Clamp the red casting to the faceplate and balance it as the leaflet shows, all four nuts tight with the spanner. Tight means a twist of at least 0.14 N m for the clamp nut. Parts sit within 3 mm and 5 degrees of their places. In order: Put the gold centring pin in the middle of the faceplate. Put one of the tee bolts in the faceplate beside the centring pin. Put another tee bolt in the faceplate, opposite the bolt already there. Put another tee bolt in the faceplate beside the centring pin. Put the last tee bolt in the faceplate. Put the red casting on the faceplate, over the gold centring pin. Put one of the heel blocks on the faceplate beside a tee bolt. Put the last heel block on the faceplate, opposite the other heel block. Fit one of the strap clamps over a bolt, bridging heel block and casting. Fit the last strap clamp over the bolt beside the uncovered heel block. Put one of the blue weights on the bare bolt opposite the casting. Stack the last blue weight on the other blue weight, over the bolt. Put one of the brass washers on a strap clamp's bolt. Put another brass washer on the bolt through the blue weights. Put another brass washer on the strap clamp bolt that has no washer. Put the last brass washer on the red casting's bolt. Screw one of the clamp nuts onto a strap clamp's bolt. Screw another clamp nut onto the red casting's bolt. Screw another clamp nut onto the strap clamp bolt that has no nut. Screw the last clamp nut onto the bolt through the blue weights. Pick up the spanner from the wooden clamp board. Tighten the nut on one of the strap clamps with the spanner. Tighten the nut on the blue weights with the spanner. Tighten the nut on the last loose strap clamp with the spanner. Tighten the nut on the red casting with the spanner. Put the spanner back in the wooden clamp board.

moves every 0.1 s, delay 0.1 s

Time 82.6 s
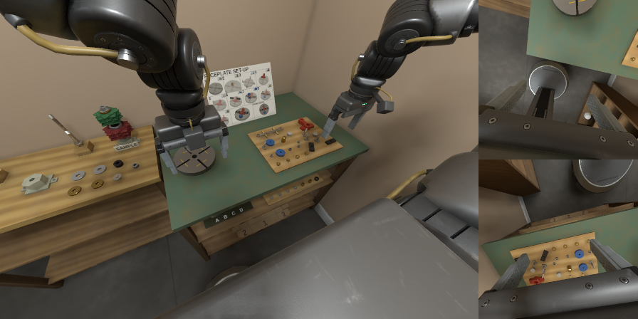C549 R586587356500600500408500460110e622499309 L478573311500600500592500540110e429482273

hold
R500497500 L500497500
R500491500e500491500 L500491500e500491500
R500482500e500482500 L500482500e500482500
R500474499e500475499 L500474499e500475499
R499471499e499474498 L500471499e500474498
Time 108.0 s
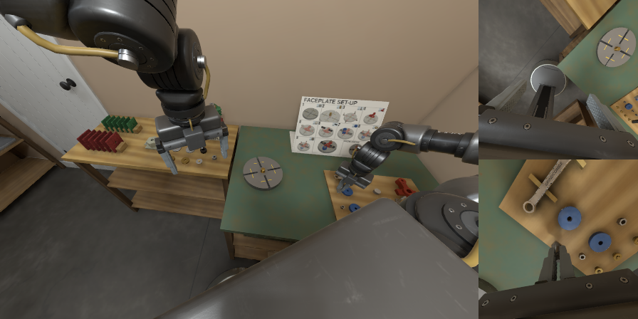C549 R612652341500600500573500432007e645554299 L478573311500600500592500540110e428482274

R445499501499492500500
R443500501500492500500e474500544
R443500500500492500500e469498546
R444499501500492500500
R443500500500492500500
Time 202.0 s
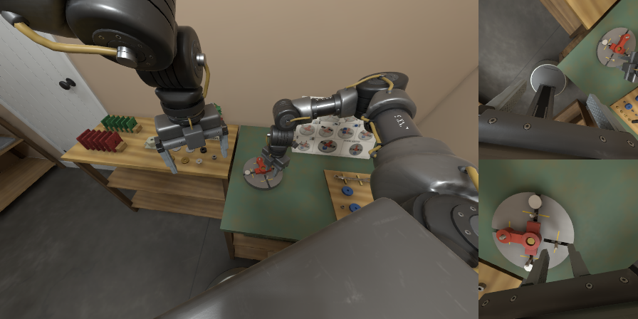C549 R540645356500600501562501422034e595552348 L478573311500600500592500540110e428482273

R556500479500498500500e553498469
R557500479500498500500
R557500478
R556500479500498500500
R556500479500498500500
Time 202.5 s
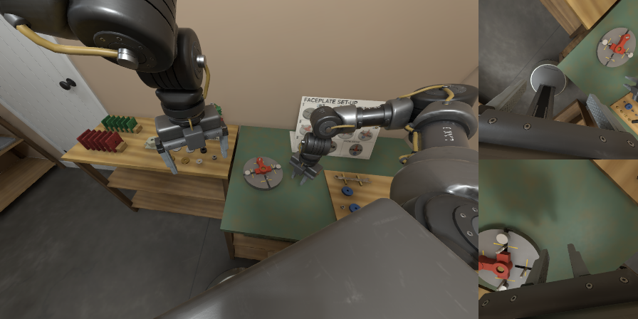C549 R568646345500600500564500424034e621552332 L478573311500600500592500540110e428482273

R554499480500498500500
R555500479
R556500479500498499500
R556500479500498499500
R556500479500498500500
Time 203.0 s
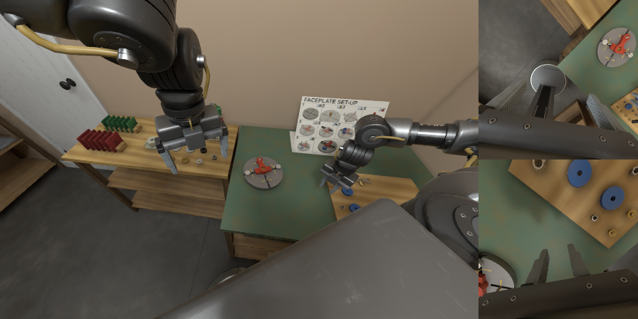C549 R595646335500600500567501426034e643554305 L478573311500600500592500540110e429482273

R555500479500498500500
R556500479e515494449
R556500479500498499500e511491453
R557499480500498499500
R555499480500498500500
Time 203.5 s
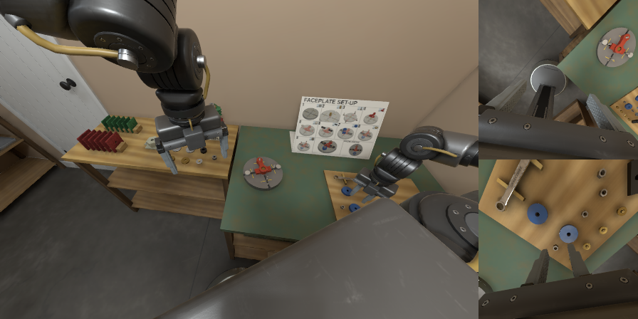C549 R623646325500600500569500428034e652552277 L478573311500600500592500540110e428482273

R556500479500498500500
R555500479
R556501479500498499500e501495474
R554504480e500497481
R547515482e500504490
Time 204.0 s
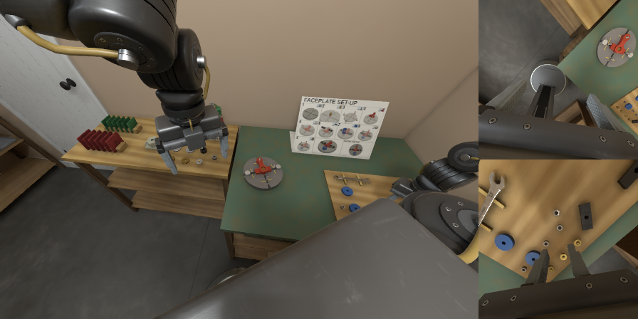C549 R651646314500600500571500430034e654549260 L478573311500600500592500540110e428482274

R538525486500499500500
R524530492
R511527497500499499500
R503516500
hold
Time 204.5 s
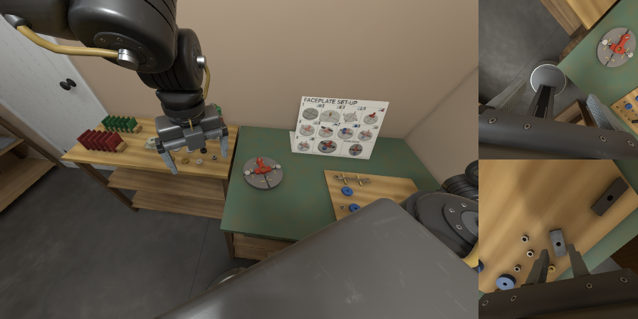C549 R667657308499600500573500431034e653552260 L478573311500600500592500540110e428482273

R499500499
hold
hold
hold
hold
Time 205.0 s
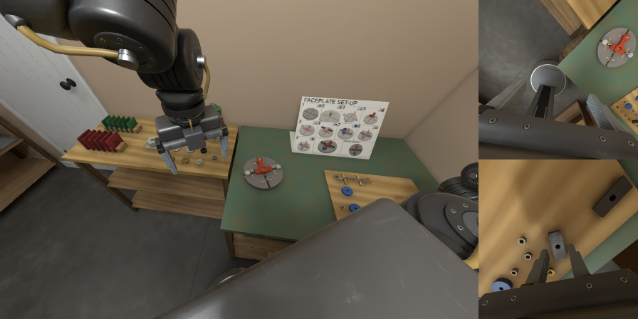C549 R668658308500600500573500431034e654553261 L478573311500600500592500540110e429482274

R499500501
hold
hold
hold
R500507500
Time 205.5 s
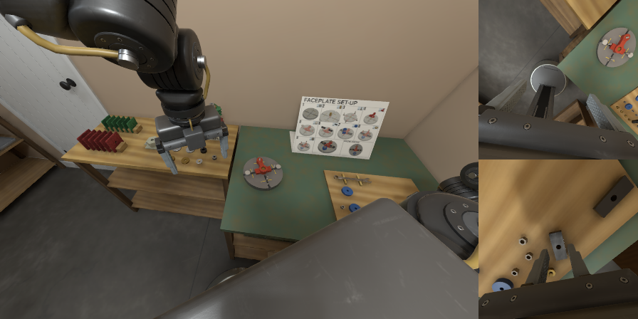C549 R667659308500600500573500431034e654553261 L478573311500600500592500540110e429482273

R500513500
R500515500
R500512500
hold
hold
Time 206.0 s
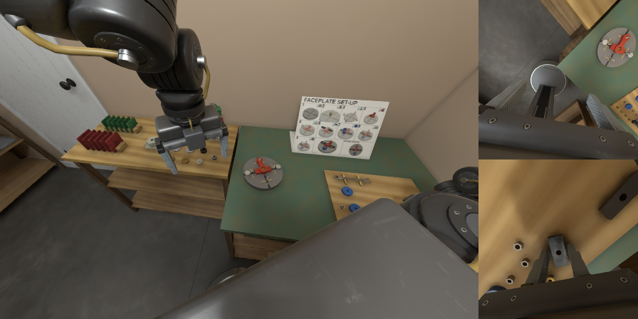C549 R667664308500600500573500431034e653555263 L478573311500600500592500540110e429482273

hold
R500500500500500500466
hold
R500500500
hold
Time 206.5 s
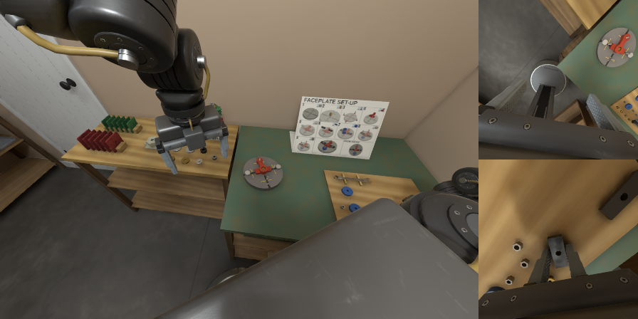C549 R668664308500600500573500431024e653555263 L478573311500600500592500540110e429482273

hold
hold
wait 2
R500492500e500500494
R499483500
R498475500
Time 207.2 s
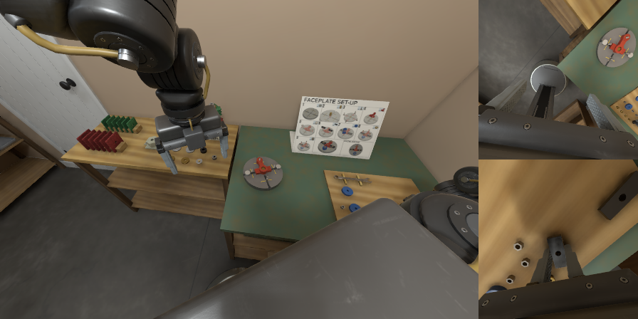C549 R668662308500600500573500431023e653555263 L478573311500600500592500540110e428482273

R496471501
R489468505500501500500
R481469510500503500500
R469476517500505501500
R458485522500506501500e500504511
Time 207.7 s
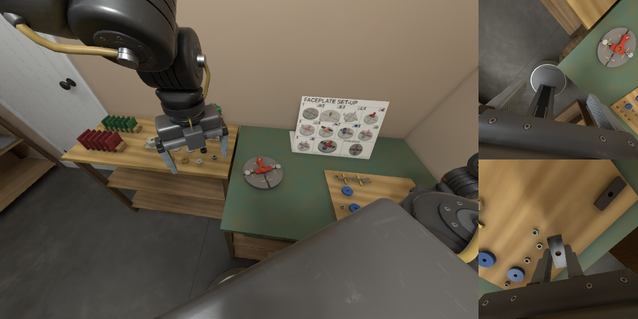C549 R662648311500600500571500429023e654549259 L478573311500600500592500540110e429482273

R450493527500506500500
R447497529500507500500
R445500529500507500500
R445500529500507501500
R446499529500507501500
